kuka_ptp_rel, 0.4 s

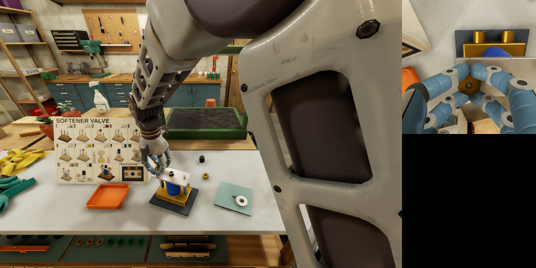R joints -40 25 104 0 51 149, 677 348 151, 1 1 -100, -32 -95 -1, 0, tips 19 -7 146, 18 9 145, -18 6 146, -18 -7 146. Torso joints 439. Camera 288 190 551, 84 0 -54, 0 -100 0

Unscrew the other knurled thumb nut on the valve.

PTP_REL {A1 -0.10, A2 0.07, A3 -0.17, A4 -0.46, A5 0.18, A6 -46.81}
SET_thumb({thumb_x 0.1, thumb_y 1.1, thumb_z -1.1})
SET_index({index_x 0.0, index_y -2.7, index_z -0.9})
SET_middle({middle_x 0.0, middle_y -2.3, middle_z -1.1})
SET_ring({ring_x 0.0, ring_y 1.8, ring_z -1.3})
